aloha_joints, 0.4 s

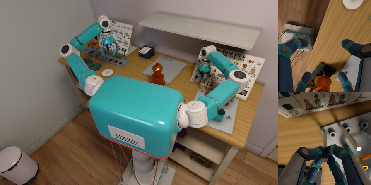R joints 82 50 -69 76 -89 92 20, 554 -251 988, 0 0 -100, -92 -38 0, 4, tips 0 -9 123, 9 0 123, 0 9 123, -9 0 123. L joints 80 83 -43 103 -70 115 100, 394 382 1177, 0 0 -100, 57 82 0, 80, tips 0 47 123, 47 0 123, 0 -46 123, -47 0 123. Torso joints 451. Base. Camera -469 -287 1798, 63 35 -70, 41 -91 -8
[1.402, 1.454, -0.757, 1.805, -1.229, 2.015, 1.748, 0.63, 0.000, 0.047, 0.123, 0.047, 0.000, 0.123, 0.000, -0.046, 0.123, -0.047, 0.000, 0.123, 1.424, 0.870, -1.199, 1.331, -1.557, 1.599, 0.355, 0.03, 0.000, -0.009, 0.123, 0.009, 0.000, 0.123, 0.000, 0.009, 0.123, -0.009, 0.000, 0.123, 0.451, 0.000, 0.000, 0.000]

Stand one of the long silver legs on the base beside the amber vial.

[1.402, 1.455, -0.757, 1.805, -1.229, 2.014, 1.747, 0.63, 0.000, 0.047, 0.123, 0.047, 0.000, 0.123, 0.000, -0.047, 0.123, -0.046, 0.000, 0.123, 1.476, 0.875, -1.179, 1.367, -1.524, 1.654, 0.405, 0.00, 0.000, 0.000, 0.118, -0.004, 0.000, 0.115, 0.000, -0.005, 0.116, 0.005, 0.000, 0.115, 0.451, 0.000, 0.000, 0.000]
